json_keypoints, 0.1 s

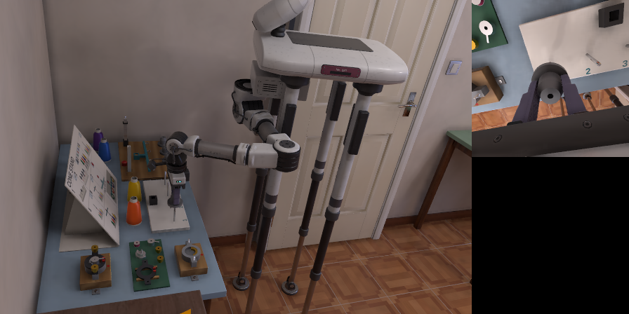R 491 288 122, -1 0 -100, 25 -97 0, 32. Base. Camera 409 1511 998, -8 -87 -49, -99 3 11
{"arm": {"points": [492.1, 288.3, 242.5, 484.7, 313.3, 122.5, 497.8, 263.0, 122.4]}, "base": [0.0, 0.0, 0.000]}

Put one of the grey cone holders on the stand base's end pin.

{"arm": {"points": [492.1, 288.1, 240.1, 488.6, 297.8, 120.1, 493.8, 278.0, 120.1]}, "base": [-0.1, -0.2, 0.000]}
